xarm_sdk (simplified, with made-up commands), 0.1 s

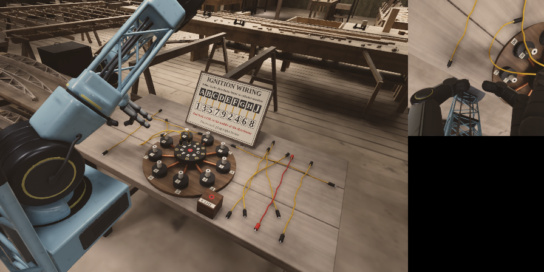R 536 274 1029, 4 -7 -100, 47 -88 8, 23, tips 0 -24 158, 30 124 157, 0 22 160, -30 125 157. Base. Camera -124 -454 1621, 75 35 -56, 46 -88 6
arm.set_servo_cartesian([536.2, 273.9, 1028.6, 175.3, -0.3, 28.3])
arm.set_gripper_position(129)
arm.move_thumb(0.0, -24.4, 157.5)
arm.move_index(30.3, 124.1, 157.5)
arm.move_middle(0.0, 22.1, 159.7)
arm.move_ring(-30.3, 124.7, 157.0)
base.move(0.0, 0.0, 0.0)

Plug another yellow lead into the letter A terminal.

arm.set_servo_cartesian([512.3, 314.1, 1002.5, 175.3, -0.3, 17.8])
arm.set_gripper_position(128)
arm.move_thumb(0.0, -24.5, 157.2)
arm.move_index(30.3, 123.5, 158.1)
arm.move_middle(0.0, 22.0, 159.7)
arm.move_ring(-30.3, 124.6, 157.3)
base.move(-0.2, 0.0, 0.0)
